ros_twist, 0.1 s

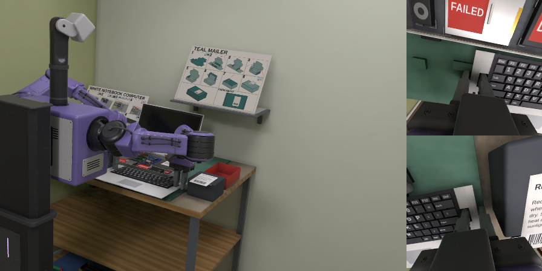R 384 -337 849, -5 0 -100, 1 -100 0, 22. L 381 8 848, -5 0 -100, 1 -100 0, 22. Base. Camera -1002 -1055 1486, 88 40 -26, 44 -89 10

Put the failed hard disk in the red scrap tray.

right_twist: {linear: {x: 0.000, y: -0.001, z: 0.054}, angular: {x: 0.00, y: 0.00, z: 0.00}}
right_gripper: {position: 0.022}
left_twist: {linear: {x: -0.003, y: 0.001, z: 0.039}, angular: {x: 0.00, y: 0.00, z: 0.00}}
left_gripper: {position: 0.022}
cmd_vel: {linear: {x: 0.000, y: 0.000}, angular: {z: 0.00}}
